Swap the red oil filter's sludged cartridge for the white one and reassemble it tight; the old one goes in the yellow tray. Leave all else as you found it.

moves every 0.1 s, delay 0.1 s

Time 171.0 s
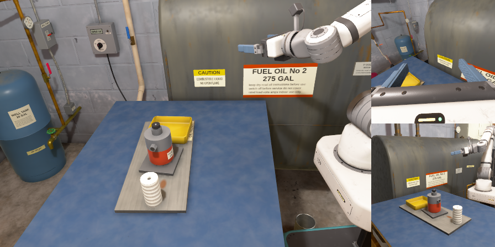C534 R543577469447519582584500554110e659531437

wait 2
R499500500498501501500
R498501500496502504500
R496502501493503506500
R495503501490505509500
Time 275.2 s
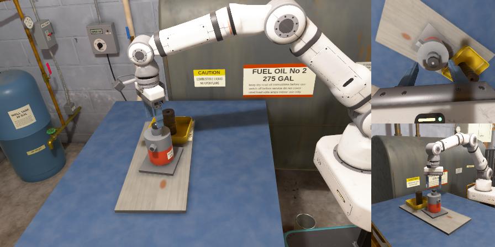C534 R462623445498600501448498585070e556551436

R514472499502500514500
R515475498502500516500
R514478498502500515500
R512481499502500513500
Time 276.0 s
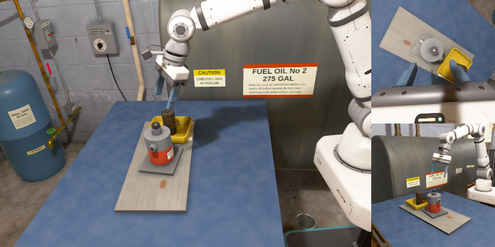C534 R471608444466594503452480585070e582534434

hold
hold
hold
hold
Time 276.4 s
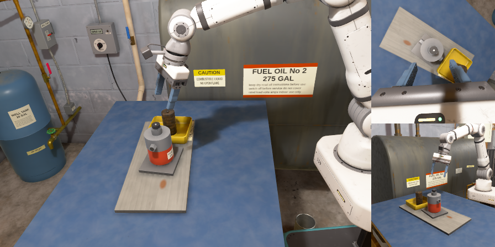C534 R471607444466594503452480585070e582534434

hold
hold
hold
hold
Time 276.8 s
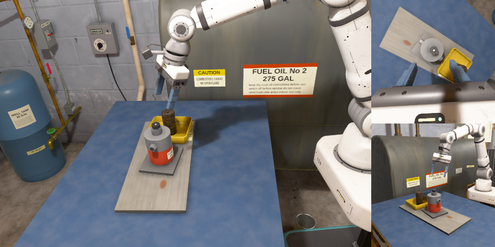C534 R471607444466594503452480585070e582534434

hold
hold
R500500500
done
